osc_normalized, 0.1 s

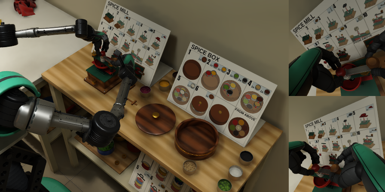R 592 -65 180, 1 88 -47, 100 -1 0, 11, tips 16 28 124, 16 63 125, 7 45 63, -10 43 56, -22 42 51. L 594 28 178, 0 0 -100, -97 -24 0, 23, tips 15 -30 123, 23 -67 124, 6 -67 123, -10 -40 63, -21 -40 57. Base. Camera -247 -970 1231, 52 45 -72, 66 -75 0

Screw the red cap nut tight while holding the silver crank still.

[0.000, 0.000, 0.000, 0.000, 0.000, 0.000, 1.00, 0.000, 0.000, 0.000, 0.000, 0.000, 0.000, 0.000, 0.000, 0.000, 0.000, 0.000, 0.000, 0.000, 0.000, 0.000, -0.002, 0.001, 0.000, 0.007, 0.000, 0.109, 0.32, -0.004, 0.058, 0.013, 0.004, -0.023, 0.004, 0.000, -0.026, 0.007, 0.000, 0.000, 0.010, -0.002, 0.001, 0.010, 0.000, 0.000, 0.000]
